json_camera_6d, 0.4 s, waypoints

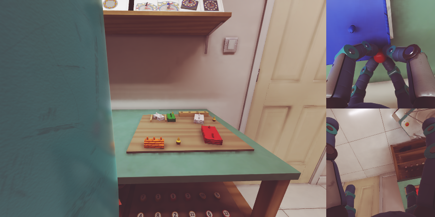R 367 -112 -375, 0 96 27, -51 -24 83, 126, tips 0 -73 123, 72 0 123, 0 72 123, -72 0 123. L -511 -51 600, 1 96 26, -82 16 -55, 12, tips 0 13 123, 13 0 122, 0 -13 122, -12 0 123. Base. Head 60 16. Camera 1036, 0 -96 -27
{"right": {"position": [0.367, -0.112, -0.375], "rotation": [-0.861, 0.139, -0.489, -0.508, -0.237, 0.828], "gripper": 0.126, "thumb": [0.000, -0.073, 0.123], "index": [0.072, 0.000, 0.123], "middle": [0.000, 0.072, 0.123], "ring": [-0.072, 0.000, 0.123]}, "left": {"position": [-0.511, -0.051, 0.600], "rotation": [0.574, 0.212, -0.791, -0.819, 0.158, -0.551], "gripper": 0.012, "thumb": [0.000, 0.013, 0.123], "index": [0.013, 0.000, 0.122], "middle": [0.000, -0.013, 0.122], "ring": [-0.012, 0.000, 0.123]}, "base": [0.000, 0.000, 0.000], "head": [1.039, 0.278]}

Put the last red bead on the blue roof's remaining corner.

{"right": {"position": [0.368, -0.112, -0.374], "rotation": [-0.861, 0.139, -0.489, -0.508, -0.237, 0.828], "gripper": 0.126, "thumb": [0.000, -0.073, 0.123], "index": [0.072, 0.000, 0.123], "middle": [0.000, 0.072, 0.123], "ring": [-0.072, 0.000, 0.123]}, "left": {"position": [-0.512, -0.052, 0.599], "rotation": [0.574, 0.209, -0.792, -0.819, 0.163, -0.551], "gripper": 0.012, "thumb": [0.000, 0.014, 0.123], "index": [0.015, 0.000, 0.122], "middle": [0.000, -0.014, 0.123], "ring": [-0.013, 0.000, 0.123]}, "base": [0.001, 0.000, 0.001], "head": [1.037, 0.279]}
